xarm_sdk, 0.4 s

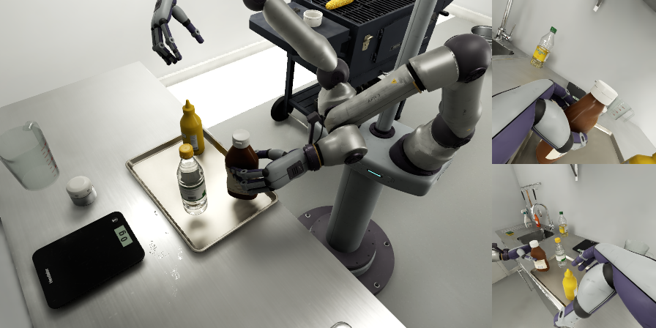R 480 -412 277, -16 60 -79, 97 26 0, 96, tips 17 -5 137, 28 108 138, 6 107 138, -17 108 134. L 599 -83 138, 25 -90 -35, -96 -27 -1, 45, tips 17 -19 137, 25 -82 138, 5 -81 138, -14 -77 134. Camera 1025 349 768, -49 -49 -72, -70 72 -1
right.set_servo_cartesian([480.2, -411.5, 277.0, 179.9, -38.2, 105.1])
right.set_gripper_position(775)
right.move_thumb(16.7, -5.4, 137.0)
right.move_index(27.7, 107.6, 138.5)
right.move_middle(5.5, 107.3, 138.2)
right.move_ring(-16.9, 108.3, 133.6)
left.set_servo_cartesian([598.9, -82.6, 137.9, -179.1, -69.8, -75.4])
left.set_gripper_position(366)
left.move_thumb(17.0, -19.4, 136.9)
left.move_index(25.3, -82.2, 138.3)
left.move_middle(5.5, -80.5, 138.1)
left.move_ring(-14.1, -77.3, 134.0)

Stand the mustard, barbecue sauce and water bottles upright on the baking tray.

right.set_servo_cartesian([480.1, -411.6, 277.1, 179.9, -38.2, 105.1])
right.set_gripper_position(776)
right.move_thumb(16.8, -5.9, 137.0)
right.move_index(27.7, 107.5, 138.5)
right.move_middle(5.5, 107.5, 138.2)
right.move_ring(-16.5, 108.6, 133.4)
left.set_servo_cartesian([598.7, -81.0, 118.8, -179.4, -70.5, -75.1])
left.set_gripper_position(248)
left.move_thumb(20.1, -49.4, 129.8)
left.move_index(24.3, -64.0, 134.3)
left.move_middle(5.5, -71.6, 135.7)
left.move_ring(-14.2, -73.2, 133.0)
